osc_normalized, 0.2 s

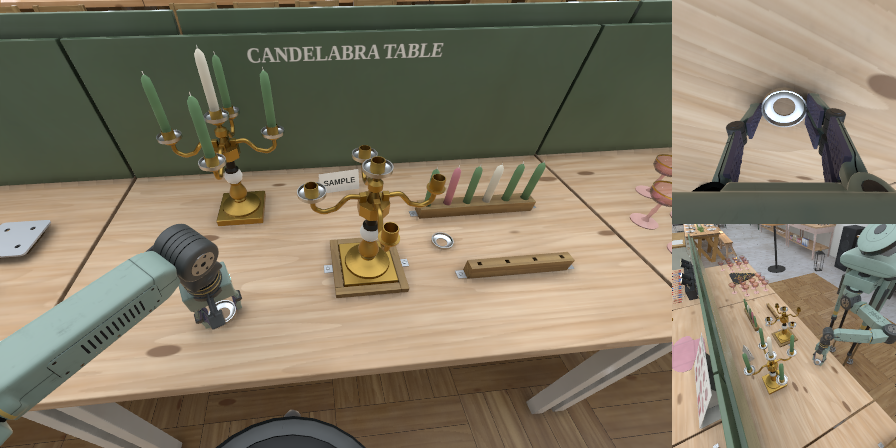R 644 79 754, 19 2 -98, -11 99 0, 56. Base. Camera 232 -30 1353, 67 -26 -70, -36 -93 0

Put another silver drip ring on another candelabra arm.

[0.001, 0.000, 0.015, 0.000, 0.000, 0.000, 0.13, 0.000, 0.000, 0.000]
